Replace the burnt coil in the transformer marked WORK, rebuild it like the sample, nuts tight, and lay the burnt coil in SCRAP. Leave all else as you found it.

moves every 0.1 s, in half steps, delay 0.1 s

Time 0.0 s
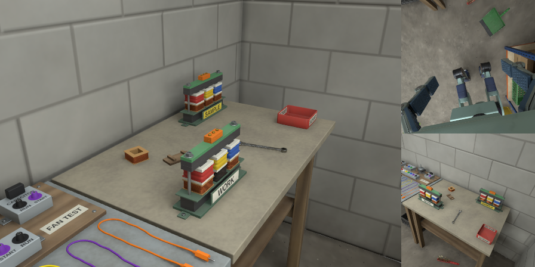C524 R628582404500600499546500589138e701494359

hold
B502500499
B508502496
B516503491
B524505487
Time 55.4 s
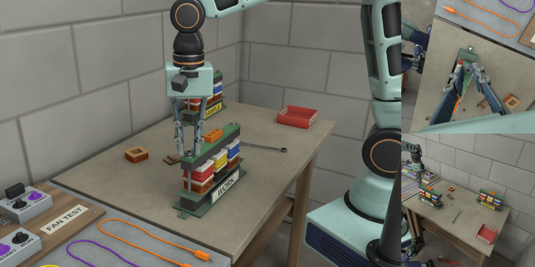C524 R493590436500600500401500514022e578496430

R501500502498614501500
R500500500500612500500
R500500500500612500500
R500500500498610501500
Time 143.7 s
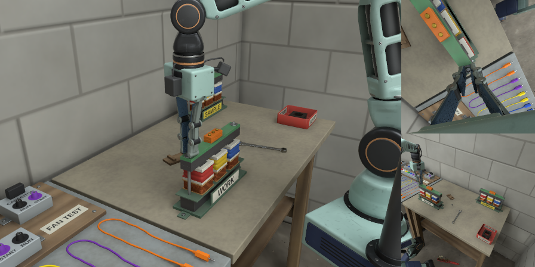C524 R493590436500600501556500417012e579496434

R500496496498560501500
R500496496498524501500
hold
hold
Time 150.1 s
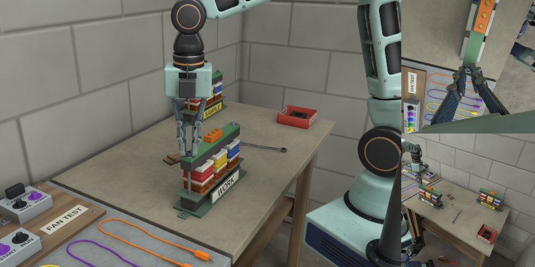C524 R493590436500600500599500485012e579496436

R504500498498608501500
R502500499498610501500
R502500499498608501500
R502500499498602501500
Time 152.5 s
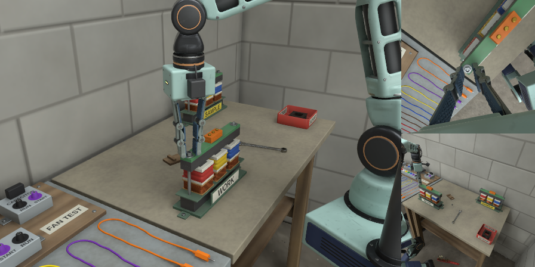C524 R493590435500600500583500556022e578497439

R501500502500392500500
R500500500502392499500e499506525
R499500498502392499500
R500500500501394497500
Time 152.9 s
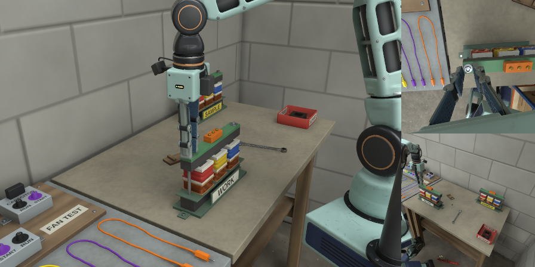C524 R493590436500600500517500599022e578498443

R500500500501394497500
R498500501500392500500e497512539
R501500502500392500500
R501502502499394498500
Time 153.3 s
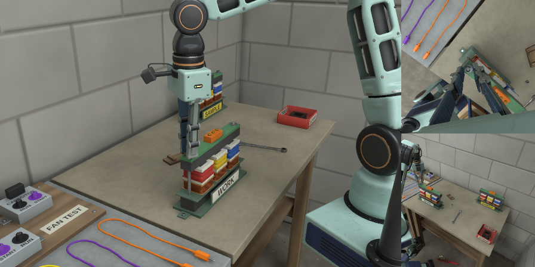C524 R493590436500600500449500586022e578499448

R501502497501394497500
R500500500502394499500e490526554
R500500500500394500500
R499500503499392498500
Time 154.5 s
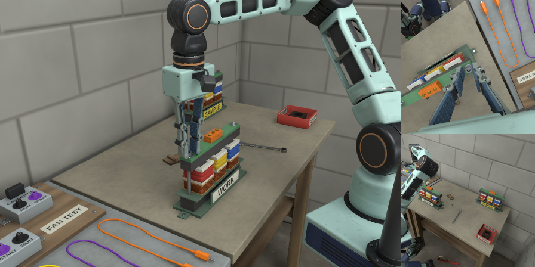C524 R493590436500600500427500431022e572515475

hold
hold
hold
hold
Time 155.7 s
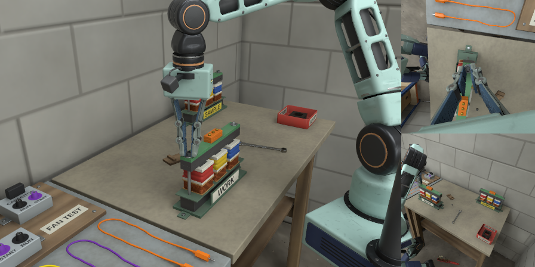C524 R493590436500600500407500536012e577504459

R502502499500610500500
R502502499500608500500
R502502499498608501500e505486460
R502502499498608501500
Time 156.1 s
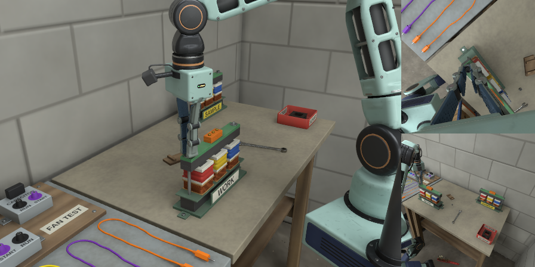C524 R493590436500600500452500588012e578500450

R500502500500610500500
R500502500500606500500
R500500500501608502500
R500500500501608502500
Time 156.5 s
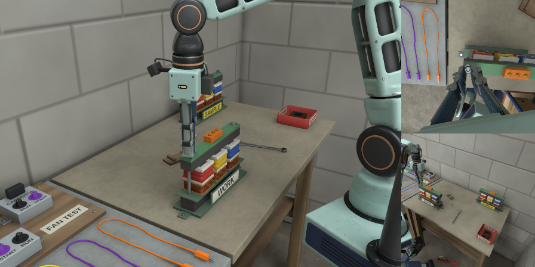C524 R493590436500600500531500595012e578498442

R500500500500608500500
R501500502498606501500
R501500502499606503500
R501500502501606502500
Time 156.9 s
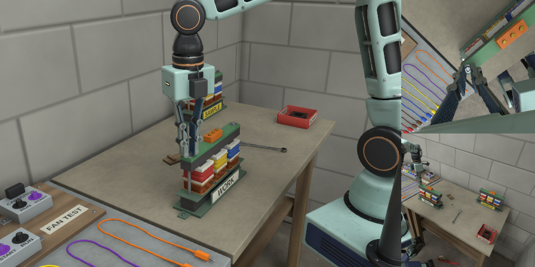C524 R493590436500600500590500544012e578497438

R501500502500610500500
R503500501500608500500
R503500501500610500500e501498497
R503500501500606500500
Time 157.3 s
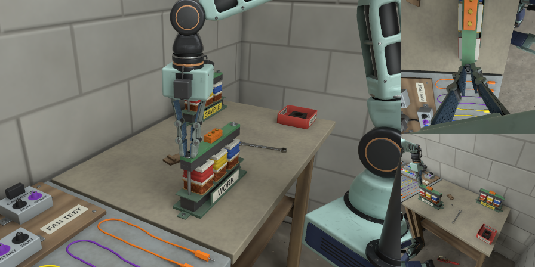C524 R493590435500600500594500466012e578496435

R503500501498608501500
R503500501498606501500
R503500501500600500500
R503500501500564500500
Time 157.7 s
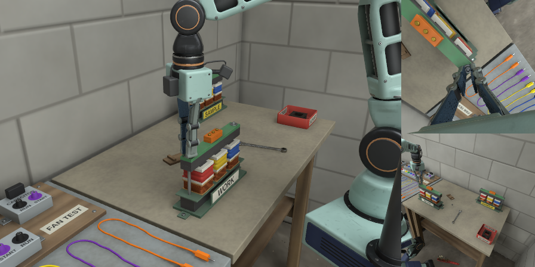C524 R493590436500600500532500405012e578496433

R503500501500522500500
hold
hold
R503500501502498499510
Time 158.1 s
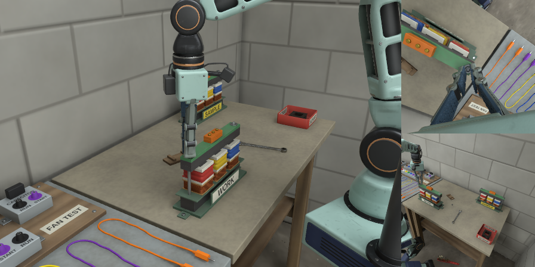C524 R493590436499600500522500402012e578496433

hold
R500500500
hold
R499500498500492500500
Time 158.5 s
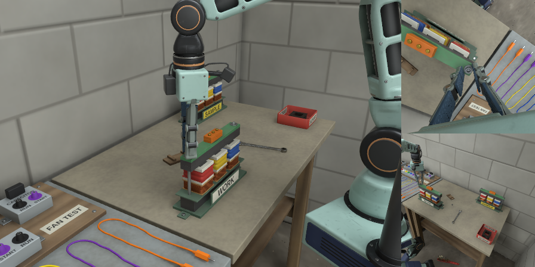C524 R493590436500600501523501403022e578496433

R500500500500456500500
R500500500500418500500
R500500500499398498500
R500500500501394497500
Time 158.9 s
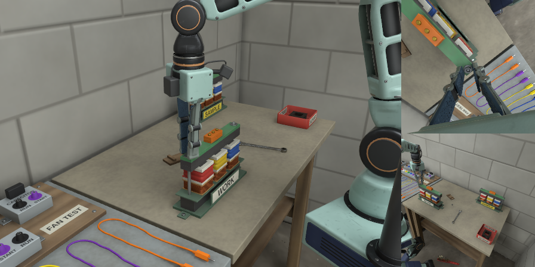C524 R493590435500600500568500427022e578496434

R498500501502396499500
R500500500500396500500e501502515
R500500500500394500500
R501502502500394500500
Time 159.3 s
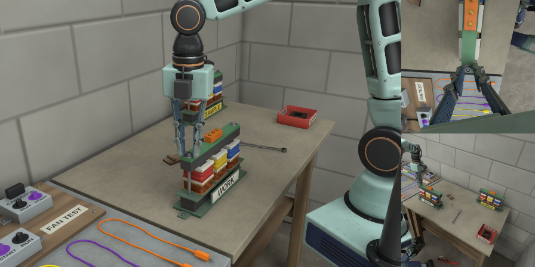C524 R493590436500600500600500496022e578496436

R500500500502396499500
R500500500502396499500
R500500500501394497500
R500500500501394497500e497506526
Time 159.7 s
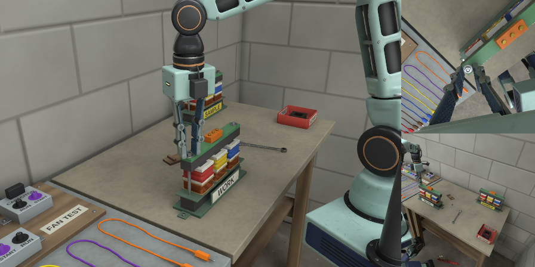C524 R493590436500600500574500567022e578497439

R498500501500394500500
R500500500500396500500
R502500499501396497500
R500502500501402497500
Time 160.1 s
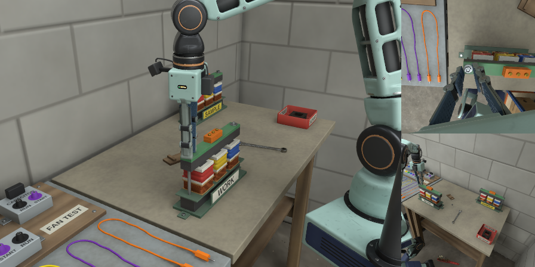C524 R493590435500600500505500600022e578498444

R499502503500438500500
R500500500500478500500
hold
R499500498500502500478
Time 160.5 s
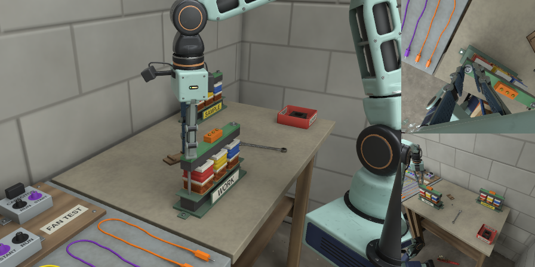C524 R493590436500600500476500597022e578499446

R500500500500502500500
hold
hold
hold
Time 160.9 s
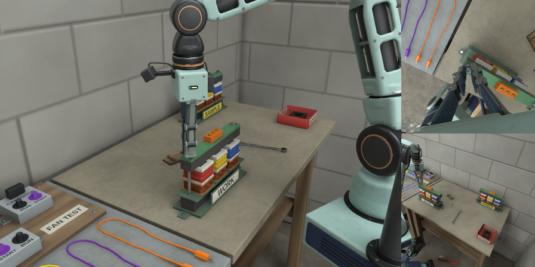C524 R493590436500600500477500597012e578499446

hold
R500500500500508500500
R500500500500546500500e501498493
R500500500498584501500
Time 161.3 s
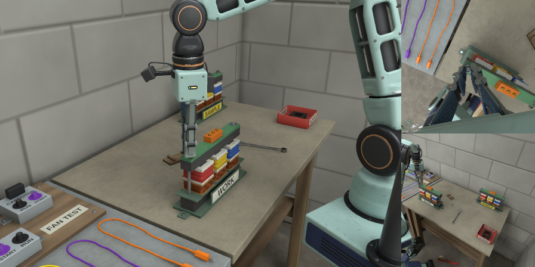C524 R493590436500600500484500599012e578499445

R500500500499604503500
R500500500501610502500
R500500500500608500500
R500500500500608500500
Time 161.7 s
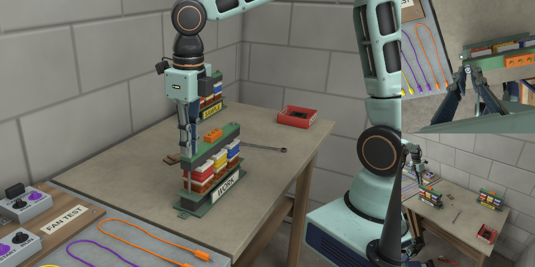C524 R493590436500600500565500576012e578497439

R500500500498606501500
R500500500499608503500
R500500500501610502500
R500500500500610500500
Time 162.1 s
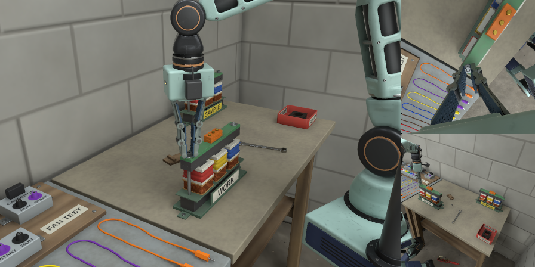C524 R493591435500600500600500505012e578496436

R501500502498608501500
R501500502499608503500
R501500502500610500500
R500500500500600500500
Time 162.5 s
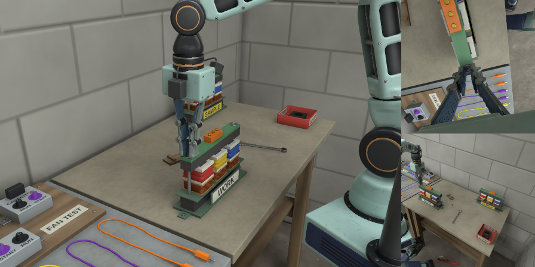C524 R493591436500600500573500431012e578496434

R500500500500564500500
R500500500500524500500
hold
hold
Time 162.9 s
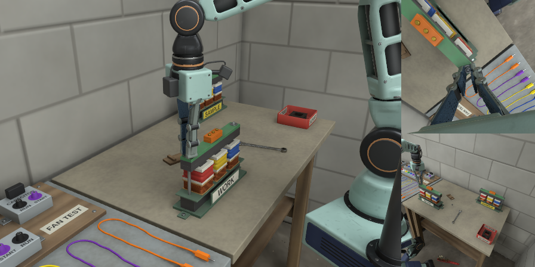C524 R493591436500600500550500413012e578496433

R501500502500500500512
hold
hold
hold
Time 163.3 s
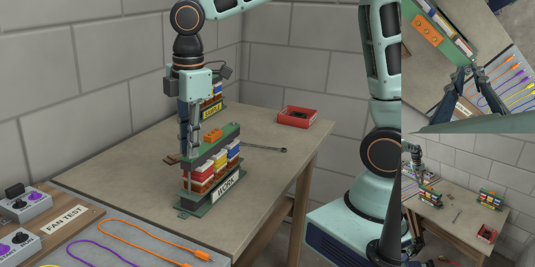C524 R493591436500600500550500413024e578496433

R499494498
R501468502
R504444509500494500506
R510440535500472500500
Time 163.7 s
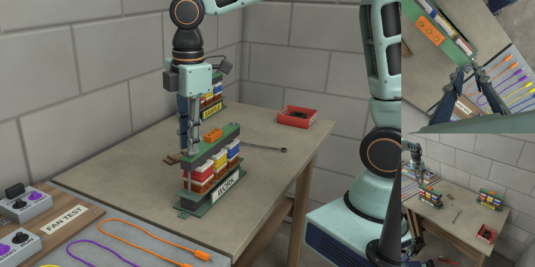C524 R493584437500600500552500414024e580496432

R515452564502446499500
R522472587502426499500
R527492598501416497500
R528506604499412498500e507502528
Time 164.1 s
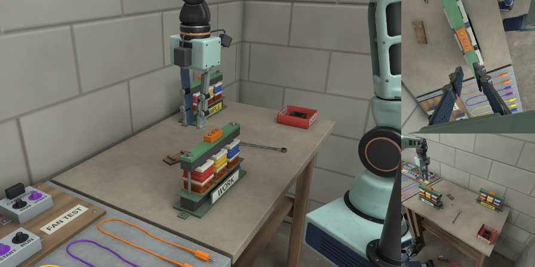C524 R497577451500600500582500443030e583495432

R526514605500410500500e505504533
R526522603502408499500
R525532597502408499500
R524544595502408499500
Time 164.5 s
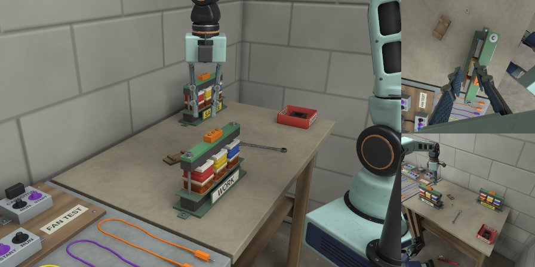C524 R504582475500600499599500514030e583496441

R526552594502410499500
R523556589502412499500
R522562587502410499500
R521566581502410499500e502524568
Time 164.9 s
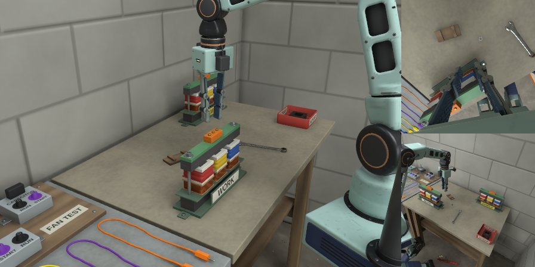C524 R509594495500600499569501573030e582500453

R518572574502414499500e505528571
R515582559503436501500
R511588541503462501500
R506574522502484499500
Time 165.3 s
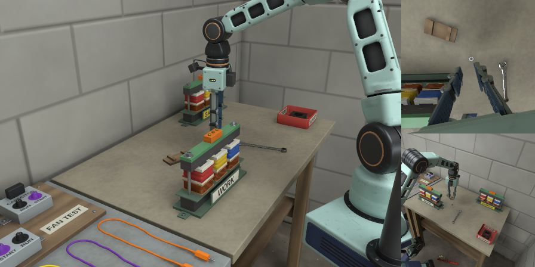C524 R512609507500600499529501596030e583505464

R502556508
R498530501
hold
hold
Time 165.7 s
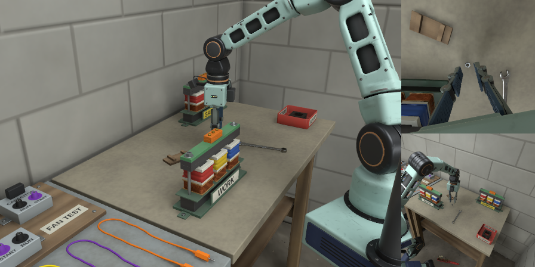C524 R513620509500600500525500597030e581509470

hold
R500524500500500500494
R498544501
R497544499
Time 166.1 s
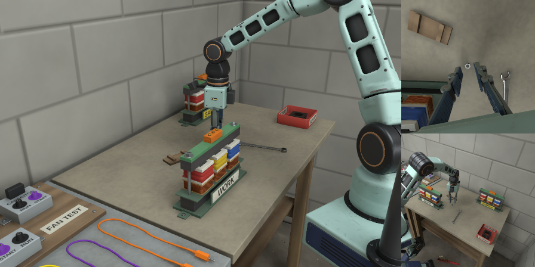C524 R512624509500600500525500597024e579510472

R499528498
R500512500501500502500
R500504500
R500500500
